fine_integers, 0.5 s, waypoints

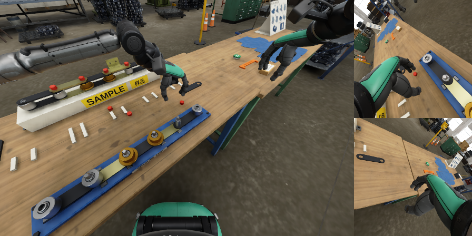R 547 -316 177, 1 0 -100, 100 1 1, 53, tips 15 12 124, 24 81 125, 6 81 125, -10 40 66, -21 39 60. L 512 11 103, 0 1 -100, -52 85 1, 53, tips 15 -13 124, 24 -81 125, 7 -81 125, -10 -40 66, -21 -40 59. Base. Head 0 40. Camera 163 0 389, 64 0 -77, 0 -100 0
54740,-31582,17711,22054,22244,123,5333,1458,1235,12439,2397,8054,12539,636,8081,12514,-977,4032,6630,-2116,3895,5962,51168,1091,10253,-8538,30207,228,5279,1459,-1284,12440,2365,-8074,12533,665,-8053,12527,-990,-4020,6614,-2117,-3956,5899,0,0,0,17,6975

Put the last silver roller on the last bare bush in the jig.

54738,-31568,17743,22053,22251,126,5224,1465,1207,12441,2396,8003,12540,630,8040,12510,-981,4054,6582,-2093,3888,5967,70020,6684,7908,-17046,26386,-63,5264,1455,-1313,12438,2363,-8091,12535,665,-8041,12525,-995,-4019,6584,-2177,-3965,5852,2,0,1,15,6974
